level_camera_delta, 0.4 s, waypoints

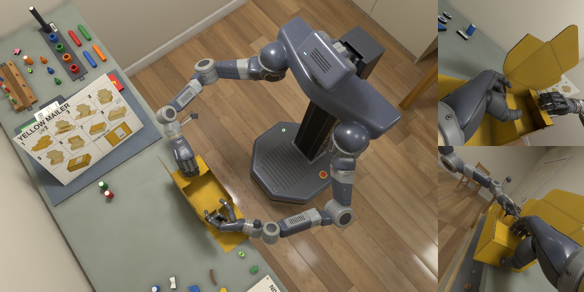R -185 1424 433, 15 89 -43, 41 -45 -79, 68, tips 15 6 124, 22 91 124, 4 88 125, -12 88 122, -28 90 109. L -92 1421 261, -59 11 80, 81 -4 59, 38, tips 16 -10 125, 17 -83 126, 6 -44 73, -10 -41 65, -21 -40 59. Base. Camera 2372, -5 94 34, 100 5 0

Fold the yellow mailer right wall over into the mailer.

R491511492522483506473t500510500i500489501m500496500r500492500l500492500 L499504499501500499501t500500500i498499500m500500500r500500500l500500500 B500500500
